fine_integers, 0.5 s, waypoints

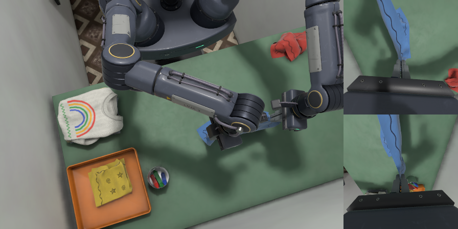R 562 -41 223, 1 -19 -98, 100 1 0, 2. L 561 175 192, -7 -17 -98, -93 36 0, 2. Base. Camera 653 -196 984, -24 7 -97, 29 96 0
56238,-4140,22278,21078,21303,-1967,184,56092,17518,19192,16857,-24618,1546,210,0,0,0

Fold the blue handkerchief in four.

51641,-4039,27712,20572,20721,-3081,291,51589,17647,24392,16987,-23419,2426,314,0,2,1
